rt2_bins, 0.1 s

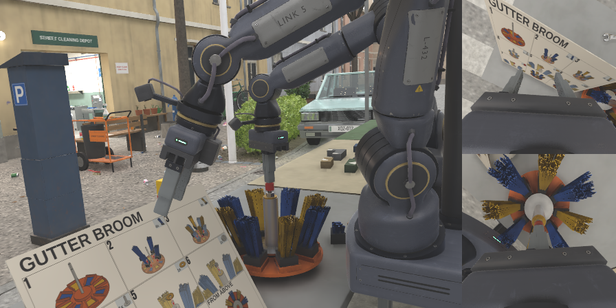R 376 49 236, 0 0 -100, 87 -50 0, 0. L 345 461 303, 37 15 -92, 37 -93 0, 66. Base. Camera -47 905 473, 52 -84 -18, -85 -52 -6

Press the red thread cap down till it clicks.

0 128 128 126 128 128 128 255 128 128 128 128 128 128 102 128 128 128
